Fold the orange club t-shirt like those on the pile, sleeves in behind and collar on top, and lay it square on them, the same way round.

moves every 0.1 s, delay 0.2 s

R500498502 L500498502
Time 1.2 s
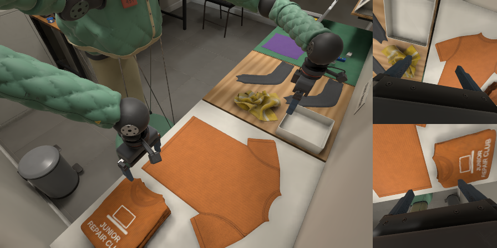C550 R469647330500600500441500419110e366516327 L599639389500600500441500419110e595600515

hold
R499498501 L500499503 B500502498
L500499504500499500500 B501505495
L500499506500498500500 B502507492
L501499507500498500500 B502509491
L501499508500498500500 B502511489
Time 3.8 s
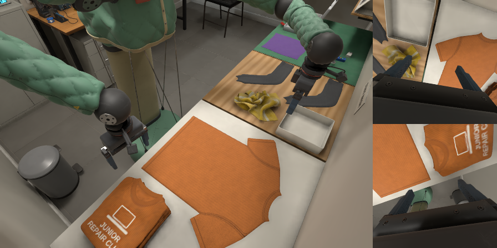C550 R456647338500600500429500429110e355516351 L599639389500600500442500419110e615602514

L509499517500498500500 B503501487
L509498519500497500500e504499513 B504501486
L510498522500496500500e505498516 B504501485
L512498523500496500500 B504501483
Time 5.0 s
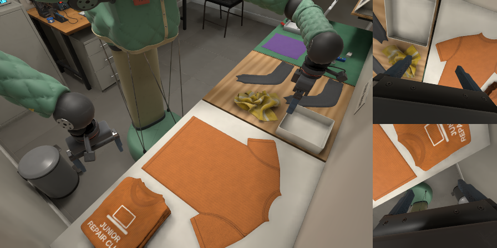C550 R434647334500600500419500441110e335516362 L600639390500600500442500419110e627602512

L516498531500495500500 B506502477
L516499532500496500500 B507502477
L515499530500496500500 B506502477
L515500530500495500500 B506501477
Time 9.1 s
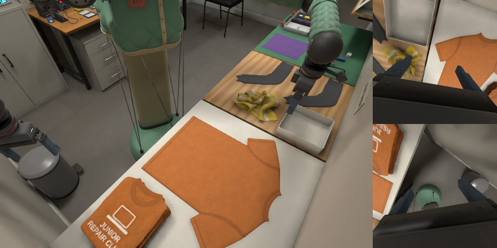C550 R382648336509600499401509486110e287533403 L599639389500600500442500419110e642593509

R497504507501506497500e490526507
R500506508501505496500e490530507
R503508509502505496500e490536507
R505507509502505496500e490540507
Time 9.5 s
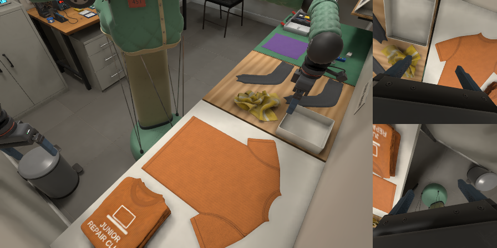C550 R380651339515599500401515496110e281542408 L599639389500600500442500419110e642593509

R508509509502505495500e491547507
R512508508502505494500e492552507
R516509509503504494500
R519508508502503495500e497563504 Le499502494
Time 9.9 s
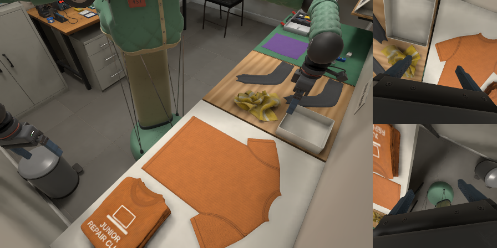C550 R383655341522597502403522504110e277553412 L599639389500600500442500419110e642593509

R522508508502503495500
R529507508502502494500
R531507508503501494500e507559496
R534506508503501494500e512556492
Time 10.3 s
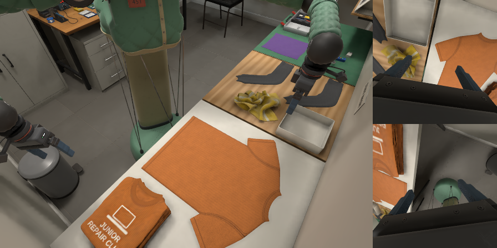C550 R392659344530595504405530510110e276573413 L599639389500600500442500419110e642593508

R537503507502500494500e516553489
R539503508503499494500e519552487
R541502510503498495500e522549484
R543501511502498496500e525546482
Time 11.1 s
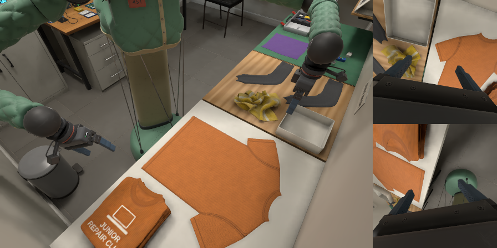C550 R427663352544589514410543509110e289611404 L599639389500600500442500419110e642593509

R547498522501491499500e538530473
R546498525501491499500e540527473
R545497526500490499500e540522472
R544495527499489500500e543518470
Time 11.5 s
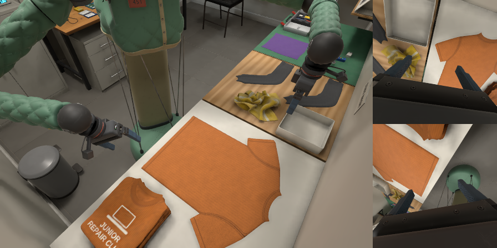C550 R448663361544587521411545499110e303624393 L600639389500600500442500419110e642593509

R542494527499489501500e544515470
R538493526499489501500e543511472
R536493527498489501500e545507472
R534492528497489502500e544504472
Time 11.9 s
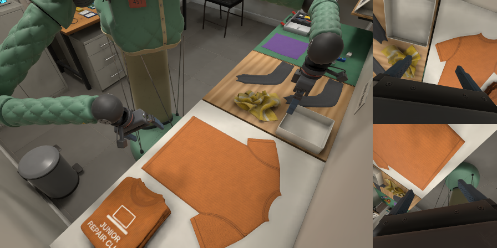C550 R467662372539588527412544484110e320631382 L600639389500600500442500419110e642593509

R532492528497489502500e545502473
R530492526496489502500e544499474
R526492525496489503500e543496475
R524492525496489503500e543493477
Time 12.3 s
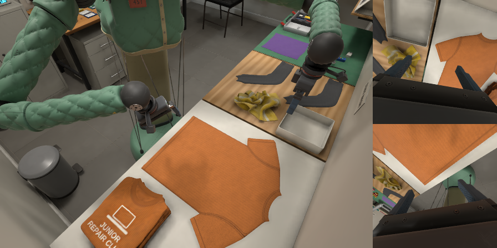C550 R482659384531590529414540468110e339633370 L600639390500600500442500419110e642593509

R521493524495490503500e541491479
R519493523494490503500e540490480
R516493522495490503500e538489482
R515493521495491503500e538488483
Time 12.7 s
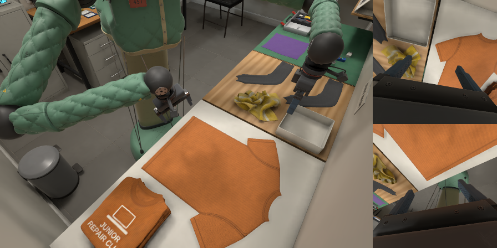C550 R493656395522594527419533451110e357630360 L600639390500600500442500419110e642593509

R512495519494492503500e535485484
R510495518494491503500e534485486
R509495516494492503500e532486488
R507496514494493503500e529486489
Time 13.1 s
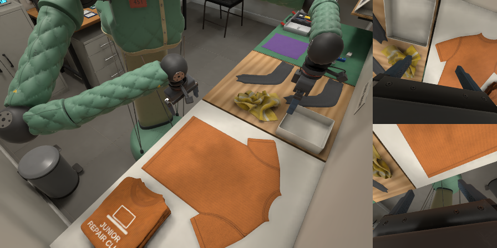C550 R499654403514597521425524438110e372624353 L600639390500600500442500419110e642593509

R506496513494493503500e529485490
R505497511495494503500e526486492
R504497511495495503500e524486493
R503497510495495502500e522487494
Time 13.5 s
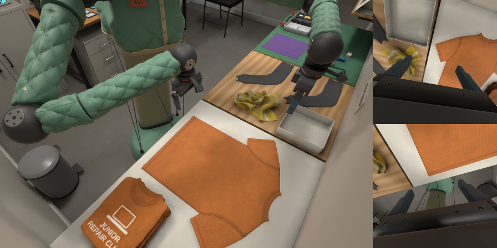C550 R503653409508599513432515428110e385617348 L600639390500600500442500419110e642593509

R502497508495495502500e520488495
R501498507496496502500e517489496
R501498506497496502500e515489496
R500498505497497502500e513491497
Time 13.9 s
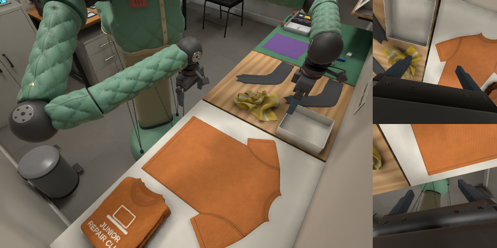C550 R505652413503600506437507423110e395612345 L600639390500600500442500419110e642593509

R500498505497497501500e511493498
R499498504497498501500e508494498
R499499503498499501500e507496499
R500499502499499500500
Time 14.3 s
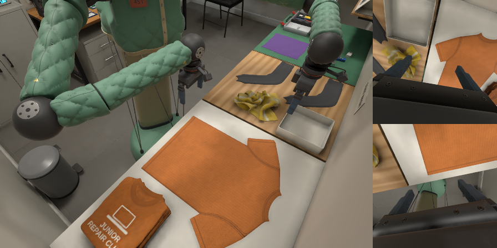C550 R505652415501600502440502420110e401607344 L600639390500600500442500419110e642593509

hold
hold
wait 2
R498498501
R498497502
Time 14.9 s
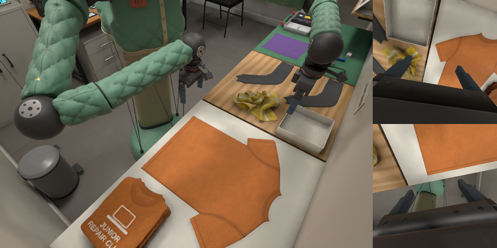C550 R505652415500600500441500419110e403606343 L600639390500600500442500419110e642593509

hold
R498498501
hold
hold
R499504501500500500493 L496505500500498500493
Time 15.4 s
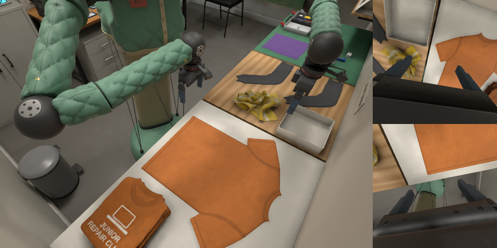C550 R505652415500600500441500419110e403606343 L600639390500600500442500419110e642593509

R500510502500500500482 L494513500500496500482
R501515502 L492520499500494500500
R501518502500500500483 L491523498500492500474
R501521502 L490528497500491500500
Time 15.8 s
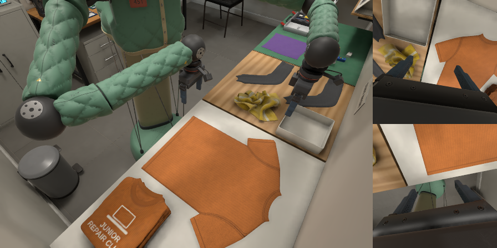C550 R505655416500600500441500419092e403607344 L598644389500600500445500416094e642594508

R502523502500500500484 L489531497500490500484
R502525503 L488533498500490499500
R502526503499501500484e502512504 L487534498500489499484
R502527503 L486536497500489500500
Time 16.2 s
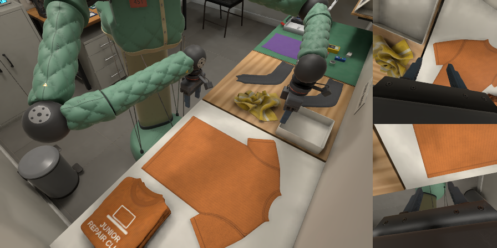C550 R507665416500600501441500419062e403613346 L594657388499600500458500409062e640600506

R502526503500500500490 L487536497499489500490
R502526503 L488535498499489500500
R502524502500501499500 L488531497500490500500e493517489
R502521503 L489529497500491500500e493515488
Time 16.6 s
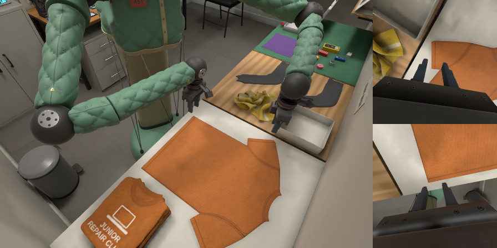C550 R508677417499600500441500419036e404618348 L589673386500600500473500404036e637608503

R501519502 L491526498500492500500
R501516502 L492521499500493499500
R501511502 L493515499500495499500
R500505501 L496507499499497500500
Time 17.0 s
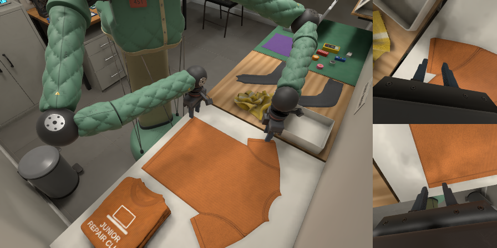C550 R509687418500600500440500420036e404624350 L585686385500600500486500401036e635614501

hold
L499498501500500500500
L499498501
R499499501
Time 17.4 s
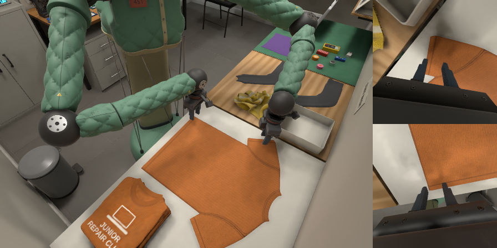C550 R510689418500600500440500420036e404626351 L584690385500600500490500400036e634617500

R499501501 L499501500
R499504500 L499504500
R498508500 L499508500
R498511500 L498510500
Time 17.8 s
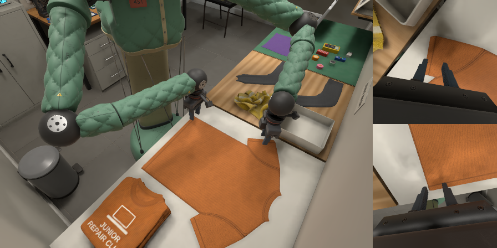C550 R510690418500600500440500420036e404626351 L584690385500600500490500400036e634617500

R498513500e500503501 L498511500
R498512500 L499511500
R499508500 L499509500
R499506500 L499505500
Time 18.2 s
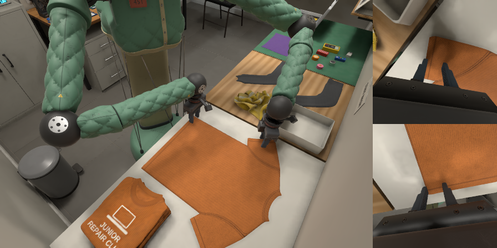C550 R509696418500600500440500420036e403628352 L584695384500600500490500400036e633619499

L499502500
hold
hold
hold
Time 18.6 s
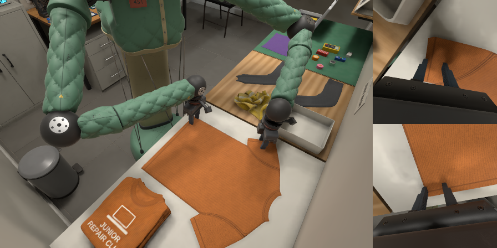C550 R509698418500600500440500420036e403629352 L584698384500600500490500401036e632620499

R498500499500500500492 L499500500500500500493
R497501498500500500490 L499501499500500500490
R497501498 L499501498
R497501498500500500490 L498501498500500500492
R497501498 L498501497
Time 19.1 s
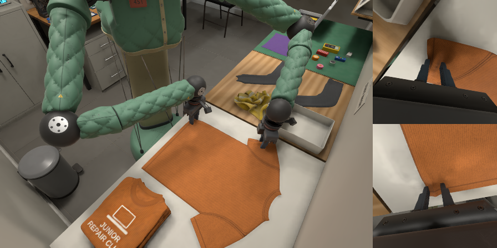C550 R509698417500600500440500420026e402629352 L584698384500600500490500401026e632621498

R497501498500500500497 L498501497500500500497
R497501498 L499501498
R497501498500500500495 L499501498499500500494
R496501498 L498501497
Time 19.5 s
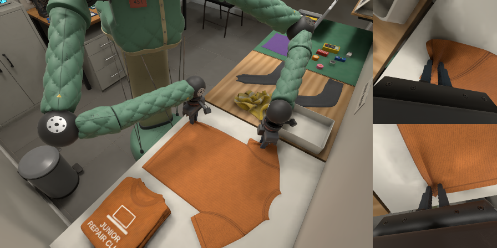C550 R508698416500600500440500420015e402628352 L584698382500600501490500401015e632621497

R496501498500500500497 L498501497500500500497
R496501497 L498501497
L498501498500500499504
hold
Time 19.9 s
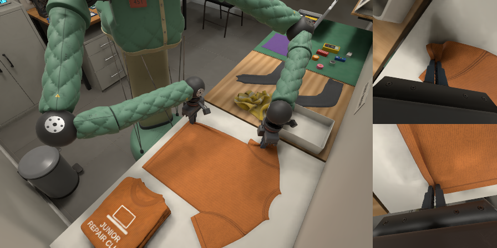C550 R507698415500600500440500420006e400628352 L584698381500600500490500401004e631621496

R498501499 L499501500
L499501500500500500497
hold
hold
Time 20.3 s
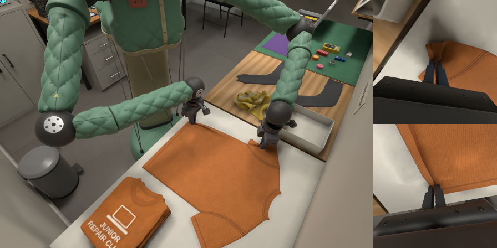C550 R507698415500600500440500420006e400628352 L584698381500600500490500401007e631622496

hold
hold
L499501500500500500490
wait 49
R498500499500500499500 L499497501
R498498499501500499500 L499494501500501500500e500497495
R498497500501500499495 L499490500501502499500
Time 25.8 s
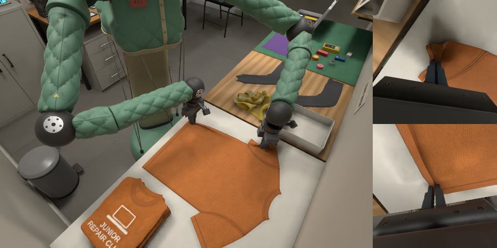C550 R507698415500600500440500420006e400628352 L584698380500600501489501401003e631622495

R498496501501500499500 L498487499501502499500
R498495501501500499500 L497485499501503499500
R498494500502500499500 L497484498502504499500
R498493499502500498500 L495482496502505498500
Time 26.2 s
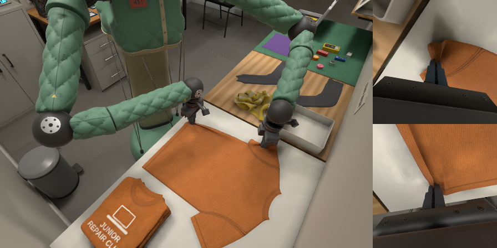C550 R507697415501600502440502420003e398628352 L584694380501600502487502401003e632620494

R497493498502500498500 L494482495502506498500
R497493498503500498500 L493482493503507497500
R497493498504500497500 L492481491504507497500
R496493497504500496500 L490481489504508497500
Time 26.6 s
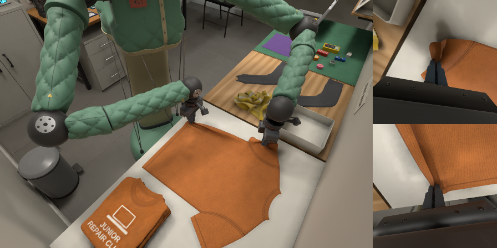C550 R506694414503600505440506420003e395627351 L582687378504600505479505402003e632618491

R495493496504500496500 L489481487504509497500
R495494496505500496500 L486483485505511496500
R495494495506500496500 L485484483506512495500e488495462
R494494494506500496500 L484486481506512495500e486495460
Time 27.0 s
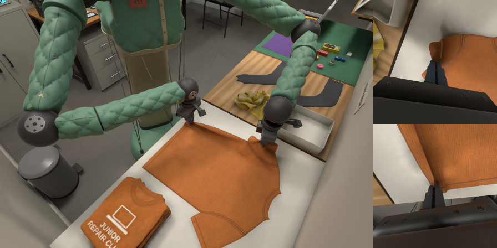C550 R505692412509599511441514421003e389626351 L578679373509599510467512406003e630616481

R494495494506500495500 L483488479505512496500e484497461
R494496495506500495500 L482491478506513496500e482497460
R494496494506500495500 L481493478506514495500e480495458
R493497494507500495500 L481496477506514495500e481485456
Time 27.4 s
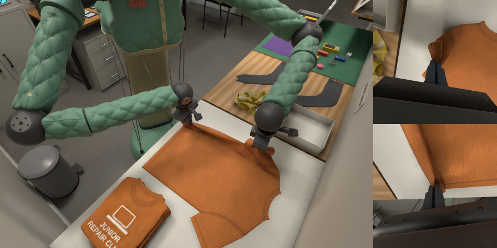C550 R503690409515597520442525422003e380625352 L571674363518597516451523416003e625614467

R493499493507500495500 L481499477506514495500e480482456
R494499493506500495500 L482501477506514495500e478484458
R494500494506500495500 L482505479506513495500e477483460
R494501495506500495500 L484507481505512496500e476487463
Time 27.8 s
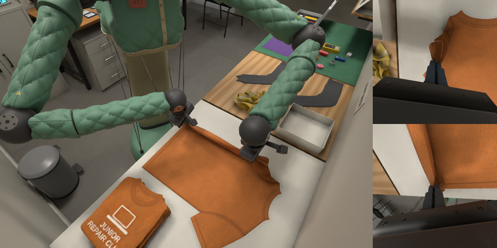C550 R501689406521593529444536425003e370625354 L564674353529594520437534430003e618608449

R495501495505500496500 L486509483505511496500e476496469
R496501496505500496500 L487512486505511496500
R497502496505500496500 L489512487504510497500
R497503497504500497500 L491513488503509497500
